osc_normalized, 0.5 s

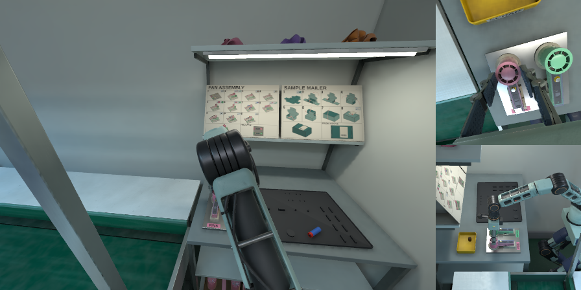R 598 118 86, 1 1 -100, -13 -99 -1, 50. Camera 9 132 606, 91 -3 -41, -3 -100 0

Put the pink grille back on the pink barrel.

[0.000, -0.001, 0.050, 0.000, 0.000, 0.000, 0.43]
